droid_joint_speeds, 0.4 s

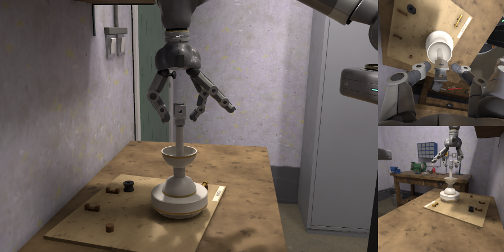R joints 41 60 67 89 -81 86 -166, 660 -1 277, -4 1 -100, -100 7 4, 48, tips 0 -37 175, 30 125 157, 0 35 178, -30 125 157. Torso joints 916. Camera 856 937 482, -22 -94 -24, -97 23 1

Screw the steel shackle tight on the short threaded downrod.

[0.00, 0.00, 0.00, 0.00, 0.00, 0.00, 0.00, 0.85, 0.000, 0.035, 0.000, 0.000, 0.000, 0.000, 0.000, -0.035, 0.000, 0.000, 0.000, 0.000, 0.000]
